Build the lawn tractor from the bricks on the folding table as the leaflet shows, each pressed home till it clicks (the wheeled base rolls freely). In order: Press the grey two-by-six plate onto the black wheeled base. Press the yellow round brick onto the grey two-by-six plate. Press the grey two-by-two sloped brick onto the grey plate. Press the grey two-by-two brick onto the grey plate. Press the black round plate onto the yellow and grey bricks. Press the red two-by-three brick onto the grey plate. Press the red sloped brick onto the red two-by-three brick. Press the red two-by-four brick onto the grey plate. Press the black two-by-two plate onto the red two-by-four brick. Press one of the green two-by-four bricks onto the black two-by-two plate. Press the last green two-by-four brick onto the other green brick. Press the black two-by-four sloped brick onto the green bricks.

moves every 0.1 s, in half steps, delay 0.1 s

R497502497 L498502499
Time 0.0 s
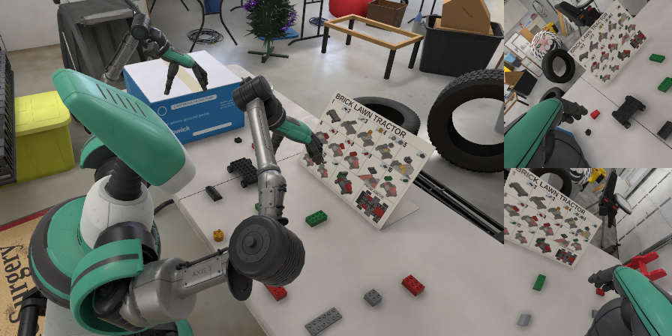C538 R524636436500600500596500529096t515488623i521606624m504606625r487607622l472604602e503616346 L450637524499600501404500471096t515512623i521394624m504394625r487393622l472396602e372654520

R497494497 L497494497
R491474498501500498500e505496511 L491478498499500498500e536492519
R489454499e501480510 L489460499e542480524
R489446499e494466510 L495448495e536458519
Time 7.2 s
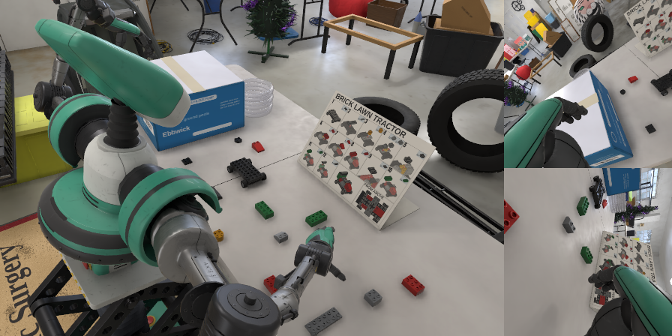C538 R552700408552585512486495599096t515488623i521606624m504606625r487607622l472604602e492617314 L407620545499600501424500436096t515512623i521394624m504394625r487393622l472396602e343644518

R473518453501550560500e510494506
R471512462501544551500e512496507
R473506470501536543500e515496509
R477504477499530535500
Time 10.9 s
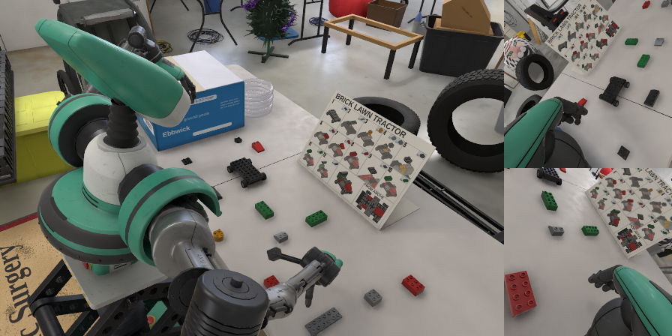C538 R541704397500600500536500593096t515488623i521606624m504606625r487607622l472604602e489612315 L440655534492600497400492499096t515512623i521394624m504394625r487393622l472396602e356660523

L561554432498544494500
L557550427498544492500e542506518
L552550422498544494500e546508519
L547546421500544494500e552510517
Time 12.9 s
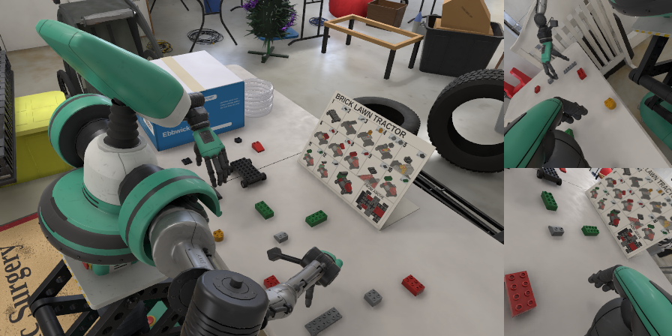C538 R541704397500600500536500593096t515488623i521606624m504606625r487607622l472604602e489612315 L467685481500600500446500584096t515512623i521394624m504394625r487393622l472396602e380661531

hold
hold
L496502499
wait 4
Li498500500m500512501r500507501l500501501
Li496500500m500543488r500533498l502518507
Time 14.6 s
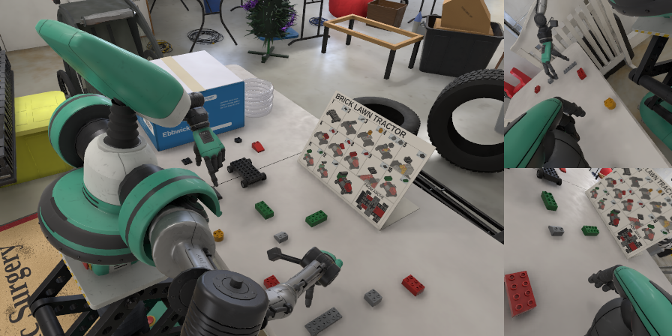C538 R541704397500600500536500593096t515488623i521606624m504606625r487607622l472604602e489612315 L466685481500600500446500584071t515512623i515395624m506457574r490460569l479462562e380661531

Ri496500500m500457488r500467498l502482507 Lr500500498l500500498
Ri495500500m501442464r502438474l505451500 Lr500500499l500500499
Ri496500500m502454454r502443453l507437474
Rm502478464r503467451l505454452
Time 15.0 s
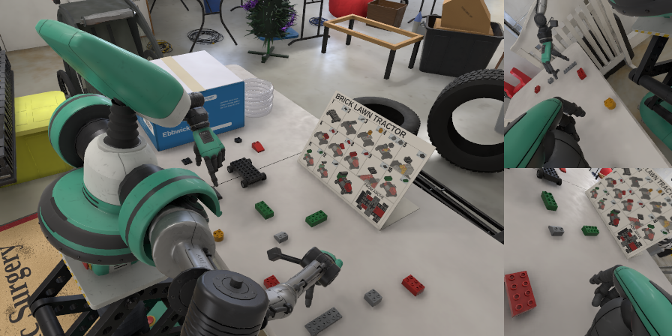C538 R541704397500600500536500593074t515488623i516605624m505549594r488547599l475556603e489612315 L466685481500600500446500584071t515512623i515395624m506457574r490460567l479461559e380661531

Rm501495484r502492471l503482460
Rm501498493l500499480
Rm500500495l501500496
R498500494500498500500t500505501i500490501r500501496l501501497 L498504494t500495501i500510501
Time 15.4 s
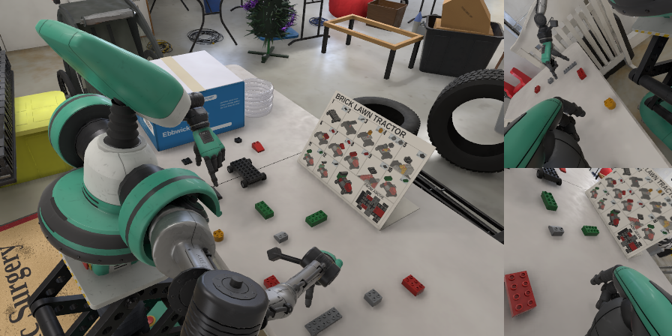C538 R541704397500600500536500593072t515488623i515605624m506543576r490539570l478538562e489612315 L466685481500600500446500584071t515512623i515395624m506457574r490460567l479461559e380661531

R500502492500494500500t500510501i500485501 L500510485t500490502i500515502
R501504487500486500500t500511501i500484497l500501498 L505518472t500489501i500516501
R502504483500478500500t500511500i500487489 L510526458t500487500i500513500
R503504479501472502500t500511495i501487483 L516534442t500490500i500510500
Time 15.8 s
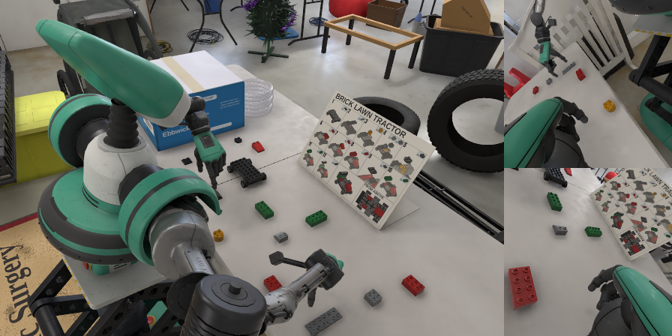C538 R542704395500600500526500596050t515499624i515586621m506544574r490540567l479539560e488615313 L468689476500600500446500584050t515500625i515412625m506457574r490460566l479461559e383664530

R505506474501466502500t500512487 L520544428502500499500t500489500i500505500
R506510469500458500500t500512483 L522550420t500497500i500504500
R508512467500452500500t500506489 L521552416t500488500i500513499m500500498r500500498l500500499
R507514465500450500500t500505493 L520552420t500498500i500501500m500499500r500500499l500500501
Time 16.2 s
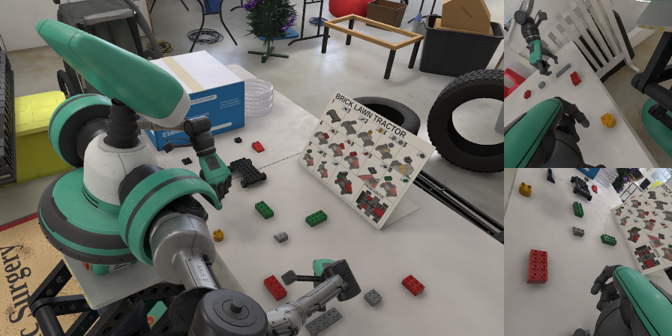C538 R544706389500600500496500600031t516514609i516577608m506544574r490540567l479539560e490621312 L473699459500600500446500584036t515491625i515421625m506457574r490460566l479461559e395673526

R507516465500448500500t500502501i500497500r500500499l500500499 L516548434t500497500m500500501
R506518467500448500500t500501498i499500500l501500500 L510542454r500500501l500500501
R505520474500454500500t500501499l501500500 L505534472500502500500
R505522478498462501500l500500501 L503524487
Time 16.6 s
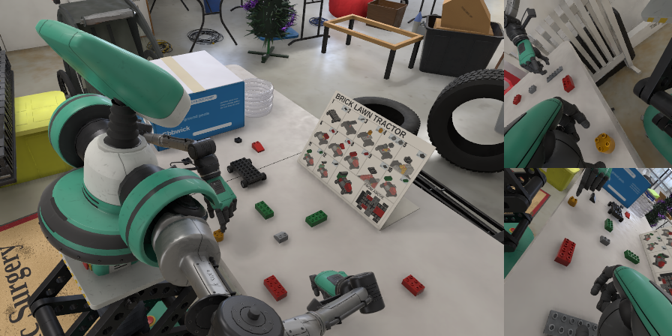C538 R546710383500600501460499592029t516516607i516577608m506544574r490540566l479539559e496626314 L476707449499600500446499584034t515488625i515419625m506457575r490460566l479461560e402679521

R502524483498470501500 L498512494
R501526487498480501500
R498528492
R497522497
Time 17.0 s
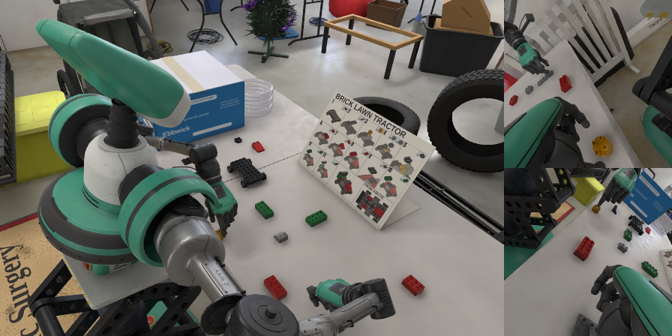C538 R546715380500600500446500584029t516517607i516577608m506544574r490540566l479539560e500629317 L476709448500600500447500585034t515488625i515419625m506457575r490460566l479461560e402680520

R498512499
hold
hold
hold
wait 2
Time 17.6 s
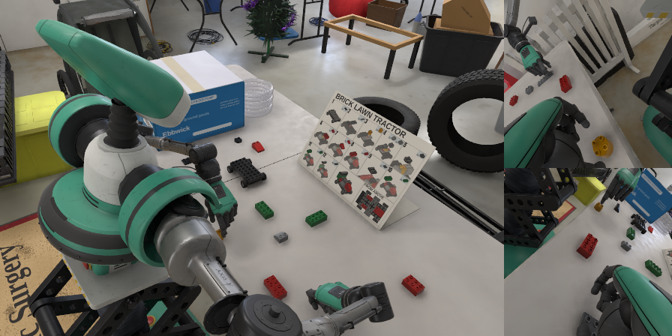C538 R547716381500600500446500584029t516517607i516577608m506544574r490540566l479539560e501629317 L476709448500600500447500585034t515488625i515419625m506457575r490460566l479461560e402680520

hold
R498500501
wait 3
R500490500
R504478501
R520474505
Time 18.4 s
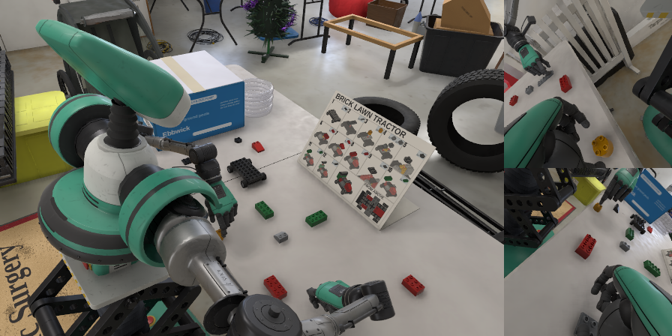C538 R547714381500600500446500584029t516517607i516577608m506544574r490540566l479539560e501629317 L476709448500600500447500585034t515488625i515419625m506457575r490460566l479461560e402680520

R538480511
R548496516
R546514517
R530526511
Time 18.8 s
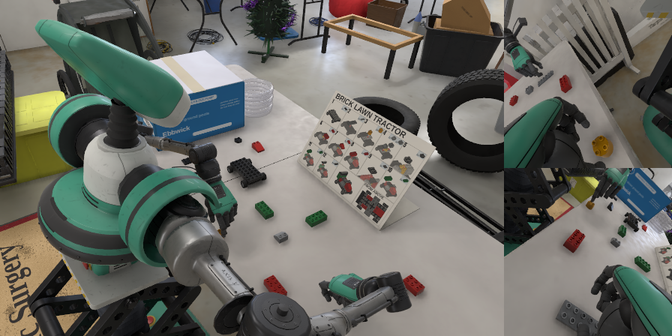C538 R557713384500600500446500584029t516517607i516577608m506544574r490540566l479539560e507633321 L476709448500600500447500585034t515488625i515419625m506457575r490460566l479461560e402680520

R511528503 L498502499
R499516498
hold
hold
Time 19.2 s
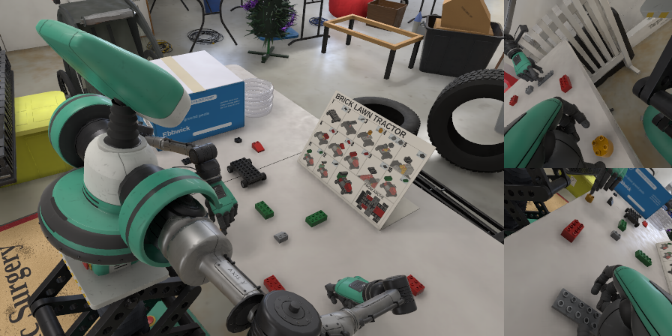C538 R559716384500600500446500584029t516517607i516577608m506544574r490540566l479539560e509634322 L476709448500600500447500585034t515488625i515419625m506457575r490460566l479461560e402680520

hold
R498508501
R498514499
R498518499502502499500
R499518498
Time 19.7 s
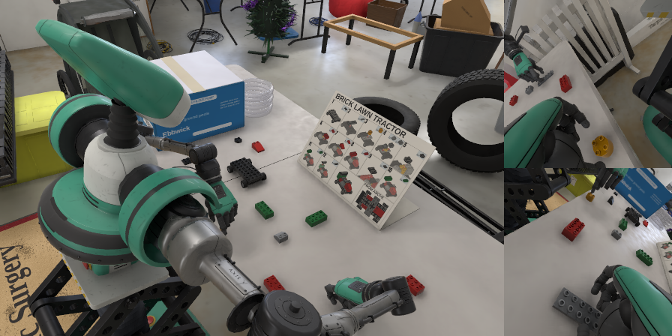C538 R559718384500600500446500584029t516517607i516577608m506544574r490540566l479539560e509635323 L476709448500600500447500585034t515488625i515419625m506457575r490460566l479461560e402680520

R499516498
R498512501
R496508501
R496508499
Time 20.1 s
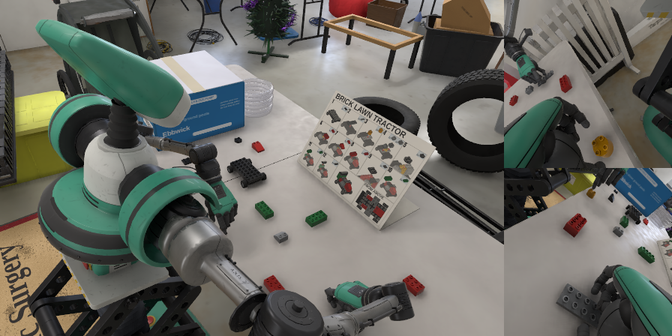C538 R559721385500600501447499585029t516517607i516577608m506544574r490540566l479539560e510636323 L476709448500600500447500585034t515488625i515419625m506457575r490460566l479461560e402680520

hold
hold
Rt501504499i500497500
Rt501506499i501495500
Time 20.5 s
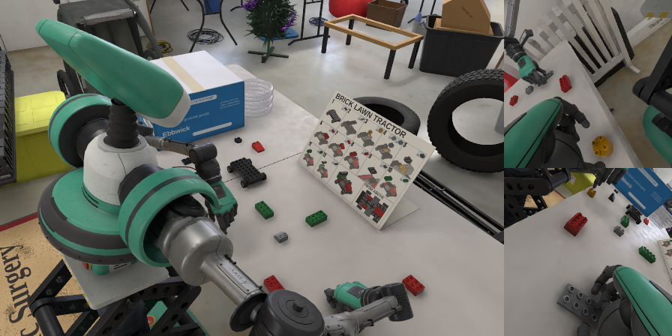C538 R559722385500600501447499585028t516517607i516577607m506544574r490540566l479539560e510636324 L476709448500600500447500585034t515488625i515419625m506457575r490460566l479461560e402680520

Rt501505500
Ri500495500
Rt500501500i500496500
Rt500501500i500496501
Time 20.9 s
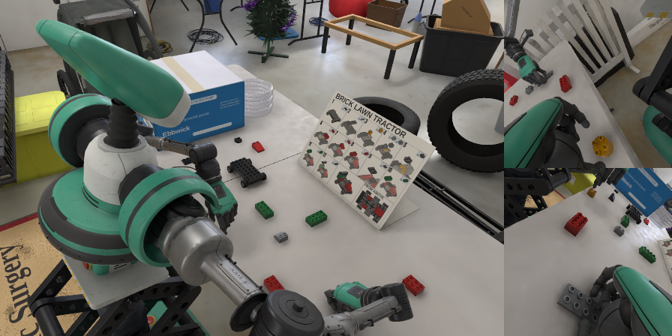C538 R559722385500600501447499585020t517522606i517571607m506544574r490540566l479539560e510636324 L476709448500600500447500585034t515488625i515419625m506457575r490460566l479461560e402680520

Rt499496500i500496501
R498502499t500496500i501496501
Ri501495500
Ri501495500
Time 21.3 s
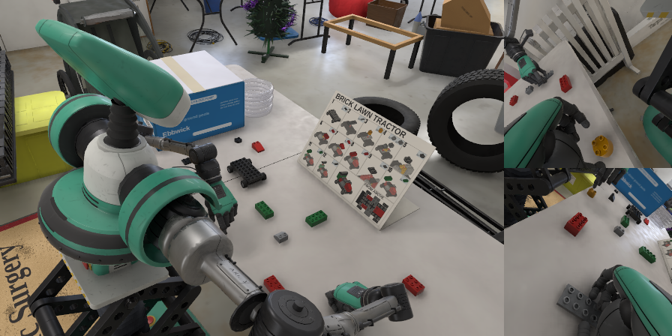C538 R559722385500600501447499585021t516519606i518566608m506544574r490540566l479539560e510636324 L476709448500600500447500585034t515488625i515419625m506457575r490460566l479461560e402680520

Ri500495500
Ri500496500
Rt500501500i499500500l500500499
Rt500505499i500498499m500500499r500500499l500500498
Rt500507499i501496498m500500497r500500497l501500497
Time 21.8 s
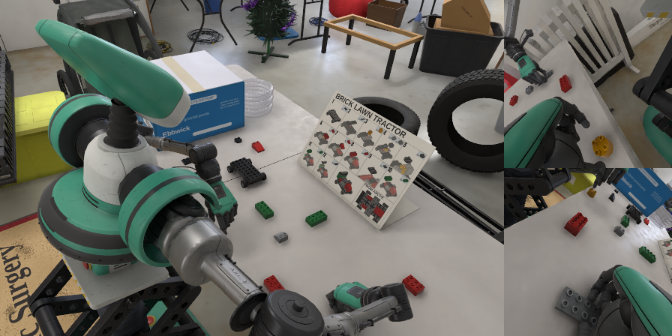C538 R559722384500600501447499585019t517520606i518563607m506544574r490540566l478539559e510636324 L476709448500600500447500585034t515488625i515419625m506457575r490460566l479461560e402680520

Rt500507499i501494498
Ri501493497m500500497r500500497l501501497
R496504501t500504498i501493497m500500497r500500497
Rm500500497l500500498
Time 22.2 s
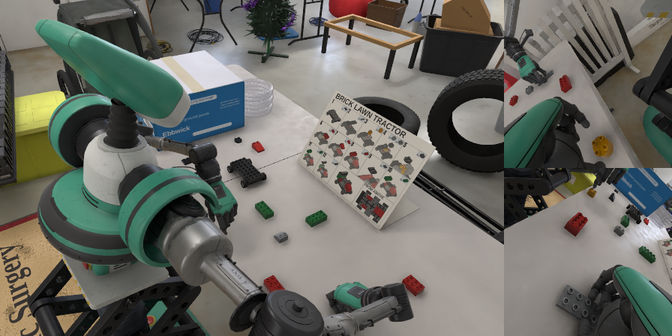C538 R559721384500600501447500585016t517523607i517565608m506544570r490540562l479540556e510636323 L476709448500600500447500585034t515488625i515419625m506457575r490460566l479461560e402680520

Rm500500497r500500497l500500498
hold
R498500501t499503498m500500497r500500497l500501498
R498498501
R498492499m500500497r500501498l500501498
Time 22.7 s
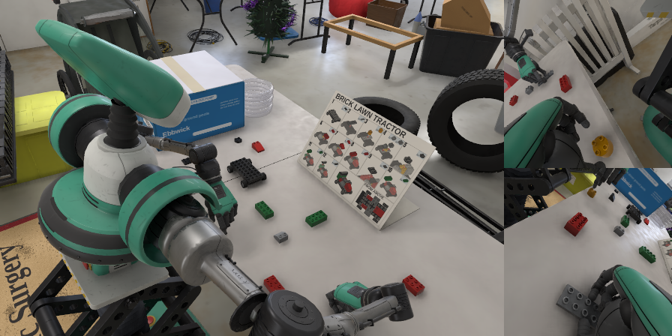C538 R559721385500600501447499585016t517523607i518565608m506544566r491540558l479540553e510636324 L476709448500600500447500585034t515488625i515419625m506457575r490460566l479461560e402680520

R496480499
R496470501
R492458510m500501499r499501499l500501499
R488452524
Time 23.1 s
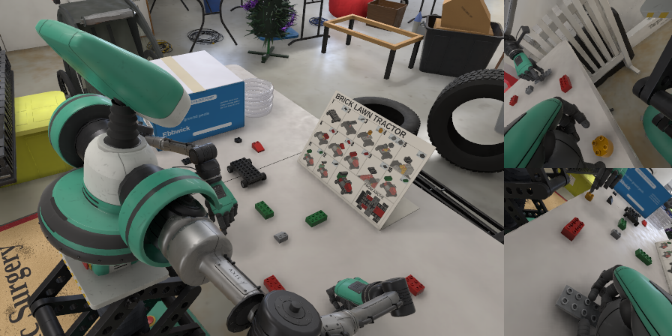C538 R559715386500600501447499585016t517523607i518565608m506544564r490541557l478541552e509634322 L476709448500600500447500585034t515488625i515419625m506457575r490460566l479461560e402680520

R475460548
R466474573r500502499
R457486594
R450494606
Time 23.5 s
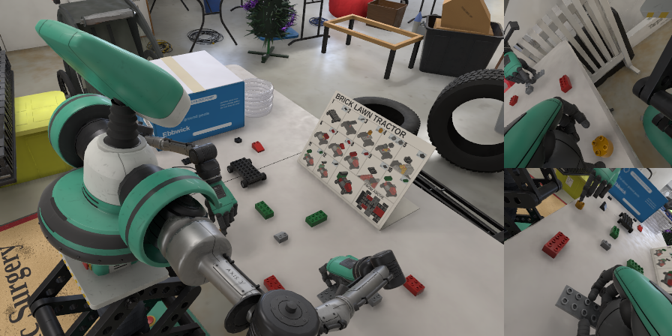C538 R552708400500600500447500585017t517523607i518565608m506545563r490543556l478542551e510634323 L476709448500600500447500585034t515488625i515419625m506457575r490460566l479461560e402680520

R447496611
R447496611
R447496613
R445496614
